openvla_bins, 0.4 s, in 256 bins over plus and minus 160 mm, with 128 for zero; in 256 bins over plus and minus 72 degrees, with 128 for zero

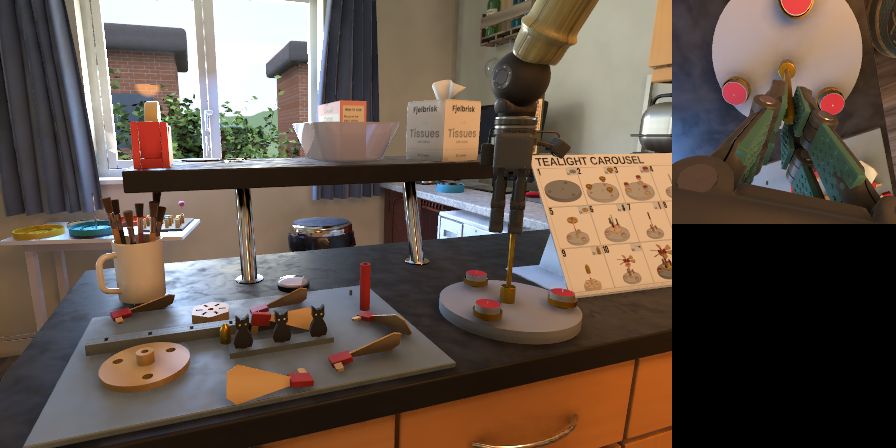R 288 -3 717, -1 98 22, -37 20 -91, 7. Base. Camera 311, 0 -98 -21

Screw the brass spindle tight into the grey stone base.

130 127 131 128 161 134 0 128 128 128
